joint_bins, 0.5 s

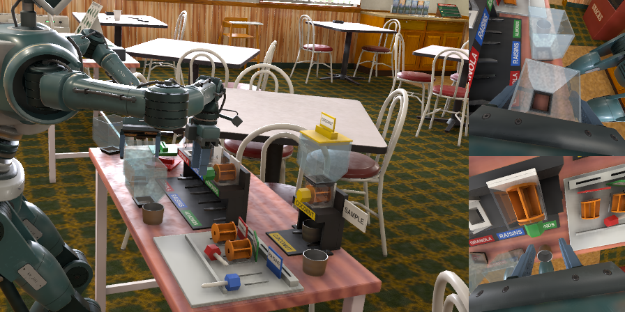R joints 93 52 -95 109 93 -89 56, 425 -221 158, -6 0 -100, 1 -100 0, 47. L joints 91 52 -118 115 -55 38 -71, 343 81 93, -19 -68 -71, -96 27 0, 93. Torso joints 351. Base. Camera -74 -1553 667, 39 87 -31, 92 -38 8

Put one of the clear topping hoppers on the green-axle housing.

114 193 126 139 110 139 75 109 162 132 147 142 140 152 161 198 128 128 128 128
